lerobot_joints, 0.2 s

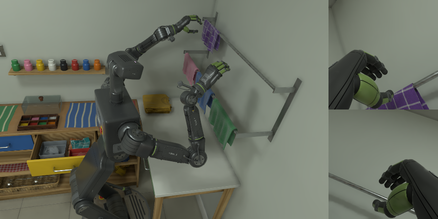R joints 69 19 -17 125 9 -65 29, 500 -139 860, 97 23 -9, 9 2 100, 35, tips 15 22 124, 21 72 125, 4 72 125, -12 72 122, -28 75 110. L joints 109 54 -60 95 35 -43 50, 586 272 924, 96 -12 -26, -26 3 -96, 35, tips 15 -22 124, 21 -72 125, 4 -72 126, -12 -72 122, -27 -75 110. Torso joints 470. Base. Camera -199 -962 1383, 36 71 -60, 92 -39 10
{"right_j1.pos": 69.3, "right_j2.pos": 19.5, "right_j3.pos": -16.5, "right_j4.pos": 125.0, "right_j5.pos": 9.0, "right_j6.pos": -64.7, "right_j7.pos": 28.9, "right_grip.pos": 37, "right_thumb_x.pos": 15.1, "right_thumb_y.pos": 21.6, "right_thumb_z.pos": 124.4, "right_index_x.pos": 21.3, "right_index_y.pos": 72.2, "right_index_z.pos": 125.2, "right_middle_x.pos": 3.7, "right_middle_y.pos": 71.7, "right_middle_z.pos": 125.4, "right_ring_x.pos": -12.1, "right_ring_y.pos": 72.0, "right_ring_z.pos": 122.0, "right_little_x.pos": -27.5, "right_little_y.pos": 74.6, "right_little_z.pos": 109.5, "left_j1.pos": 109.1, "left_j2.pos": 53.8, "left_j3.pos": -59.9, "left_j4.pos": 94.8, "left_j5.pos": 34.9, "left_j6.pos": -43.2, "left_j7.pos": 49.6, "left_grip.pos": 37, "left_thumb_x.pos": 14.7, "left_thumb_y.pos": -21.8, "left_thumb_z.pos": 124.2, "left_index_x.pos": 21.2, "left_index_y.pos": -71.8, "left_index_z.pos": 125.1, "left_middle_x.pos": 3.7, "left_middle_y.pos": -72.5, "left_middle_z.pos": 125.6, "left_ring_x.pos": -12.3, "left_ring_y.pos": -72.4, "left_ring_z.pos": 122.0, "left_little_x.pos": -27.3, "left_little_y.pos": -74.6, "left_little_z.pos": 109.6, "t1.pos": 469.9, "forward.pos": 0.0, "left.pos": 0.0, "turn_left.pos": 0.0}

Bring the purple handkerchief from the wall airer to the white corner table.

{"right_j1.pos": 69.3, "right_j2.pos": 19.5, "right_j3.pos": -16.5, "right_j4.pos": 125.0, "right_j5.pos": 9.0, "right_j6.pos": -64.7, "right_j7.pos": 28.9, "right_grip.pos": 37, "right_thumb_x.pos": 15.2, "right_thumb_y.pos": 22.0, "right_thumb_z.pos": 124.4, "right_index_x.pos": 21.2, "right_index_y.pos": 71.8, "right_index_z.pos": 125.1, "right_middle_x.pos": 3.7, "right_middle_y.pos": 70.9, "right_middle_z.pos": 125.3, "right_ring_x.pos": -12.0, "right_ring_y.pos": 72.1, "right_ring_z.pos": 122.0, "right_little_x.pos": -27.6, "right_little_y.pos": 74.0, "right_little_z.pos": 109.5, "left_j1.pos": 108.2, "left_j2.pos": 53.3, "left_j3.pos": -59.7, "left_j4.pos": 94.3, "left_j5.pos": 33.5, "left_j6.pos": -42.3, "left_j7.pos": 50.1, "left_grip.pos": 37, "left_thumb_x.pos": 14.8, "left_thumb_y.pos": -21.9, "left_thumb_z.pos": 124.2, "left_index_x.pos": 21.1, "left_index_y.pos": -71.4, "left_index_z.pos": 125.0, "left_middle_x.pos": 3.7, "left_middle_y.pos": -72.5, "left_middle_z.pos": 125.5, "left_ring_x.pos": -12.3, "left_ring_y.pos": -71.6, "left_ring_z.pos": 121.9, "left_little_x.pos": -27.2, "left_little_y.pos": -74.1, "left_little_z.pos": 109.5, "t1.pos": 469.9, "forward.pos": -0.2, "left.pos": 0.0, "turn_left.pos": 0.0}
